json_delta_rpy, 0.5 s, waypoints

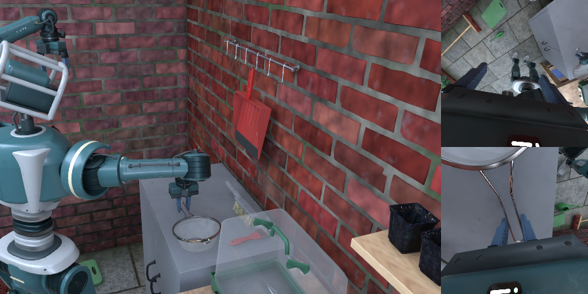R 422 -328 956, 6 6 -100, -70 71 0, 26. L 386 229 1460, 0 0 -100, 0 -100 0, 110. Camera -785 -998 1844, 84 36 -41, 40 -91 3

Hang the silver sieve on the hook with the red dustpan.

{"right": {"position": {"x": 0.7, "y": -0.6, "z": 19.0}, "grip": 0.00}}
